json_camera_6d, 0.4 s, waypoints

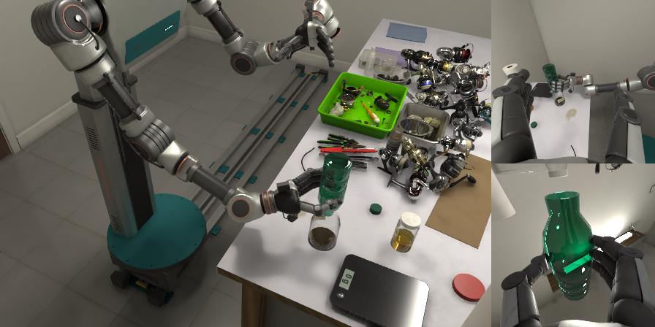R 219 67 1077, 97 -22 -14, -4 -67 74, 57, tips 0 -42 145, 23 32 146, 0 33 146, -23 34 146. L 166 -299 1186, -25 78 -58, -94 -6 33, 126, tips 0 76 145, 23 -74 147, 0 -74 147, -23 -74 147. Camera 953, 2 -75 -66
{"right": {"position": [0.219, 0.067, 1.077], "rotation": [0.253, 0.710, 0.657, -0.043, -0.670, 0.741], "gripper": 0.057, "thumb": [0.000, -0.042, 0.145], "index": [0.023, 0.032, 0.146], "middle": [0.000, 0.033, 0.146], "ring": [-0.023, 0.034, 0.146]}, "left": {"position": [0.166, -0.299, 1.186], "rotation": [-0.220, -0.628, -0.747, -0.944, -0.056, 0.325], "gripper": 0.126, "thumb": [0.000, 0.076, 0.145], "index": [0.023, -0.074, 0.147], "middle": [0.000, -0.074, 0.147], "ring": [-0.023, -0.074, 0.147]}}

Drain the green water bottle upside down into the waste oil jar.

{"right": {"position": [0.219, 0.066, 1.076], "rotation": [0.253, 0.710, 0.657, -0.043, -0.670, 0.741], "gripper": 0.042, "thumb": [0.000, -0.021, 0.142], "index": [0.023, 0.021, 0.144], "middle": [0.000, 0.021, 0.144], "ring": [-0.023, 0.022, 0.144]}, "left": {"position": [0.166, -0.299, 1.186], "rotation": [-0.220, -0.628, -0.746, -0.944, -0.056, 0.325], "gripper": 0.126, "thumb": [0.000, 0.076, 0.145], "index": [0.023, -0.074, 0.147], "middle": [0.000, -0.074, 0.147], "ring": [-0.023, -0.074, 0.147]}}
